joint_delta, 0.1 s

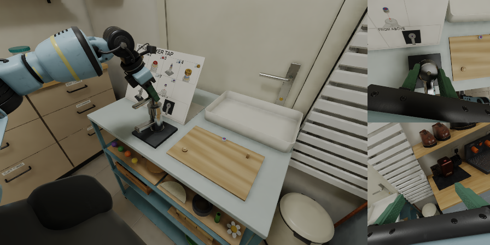R joints 62 87 35 127 82 -94 -134, 380 -453 470, 93 -11 -35, -17 -98 -14, 110. L joints 135 75 -94 95 -86 77 2, 555 468 173, 38 -11 -92, -30 -95 -1, 39. Torso joints 369. Base. Head 37 38. Camera 197 52 463, 63 48 -61, 61 -80 0

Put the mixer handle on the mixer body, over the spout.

L493503499505497493502489 B500500500
